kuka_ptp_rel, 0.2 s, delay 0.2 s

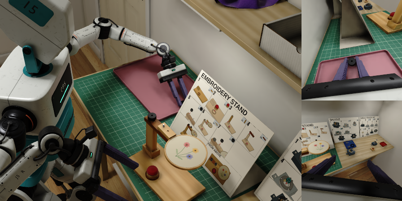R joints 78 91 -40 125 87 -78 -149, 461 -383 345, 76 7 -64, 9 -100 0, 128. L joints 57 70 -71 79 -53 47 -68, 562 349 28, 45 -60 -66, -80 -60 0, 31. Torso joints 313. Base. Camera 621 -1086 1275, -11 75 -65, 99 14 0

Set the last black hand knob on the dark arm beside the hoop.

R: PTP_REL {A1 0.02, A2 -0.03, A3 0.02, A4 0.00, A5 -0.01, A6 -0.05, A7 0.02}
L: PTP_REL {A1 2.08, A2 1.12, A3 0.61, A4 1.56, A5 -1.28, A6 1.77, A7 2.86}
L: GRIP(0.0)
